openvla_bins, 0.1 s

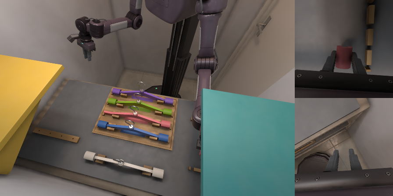R -391 -264 874, -23 65 72, -79 -55 25, 24. L 270 253 617, 23 57 79, -31 81 -49, 35. Base. Camera 1595, -1 -54 -84

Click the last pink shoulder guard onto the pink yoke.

128 128 128 128 128 128 55 105 126 125 128 128 126 59 128 128 128
